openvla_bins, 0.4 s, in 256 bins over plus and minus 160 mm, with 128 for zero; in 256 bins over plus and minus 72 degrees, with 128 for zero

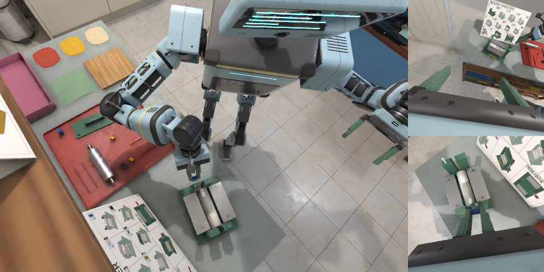R -35 143 760, 6 77 64, -95 23 -20, 19. L 510 38 686, -63 71 31, -67 -70 23, 110. Base. Camera 947, 9 -40 -91

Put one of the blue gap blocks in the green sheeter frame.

146 139 145 127 124 119 0 128 128 128 128 128 128 255 128 128 128
